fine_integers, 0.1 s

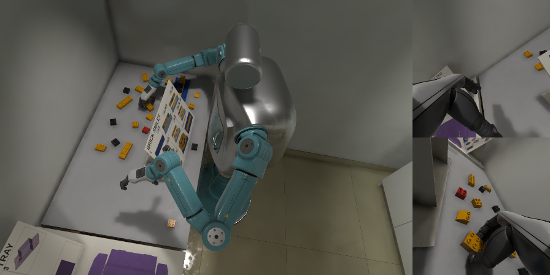R 446 -350 19, 0 0 -100, 83 56 0, 30, tips 15 21 124, 21 66 126, 4 65 125. L 463 233 243, 0 0 -100, -100 0 0, 96, tips 15 12 123, 21 -106 124, 4 -106 125. Base. Camera 368 666 1232, -16 -53 -83, -99 12 11
44570,-34978,1927,14780,27721,41,3014,1505,2076,12425,2137,6636,12565,380,6546,12536,46344,23294,24295,22187,-22183,-44,9600,1521,1198,12310,2118,-10567,12424,409,-10621,12529,0,0,0

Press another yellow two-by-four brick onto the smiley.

44560,-34989,1906,14780,27724,36,1288,1605,3476,12225,2037,5735,12365,380,6446,12436,46361,23311,24286,22187,-22183,-45,9600,1521,1198,12310,2118,-10567,12423,409,-10621,12529,4,3,1
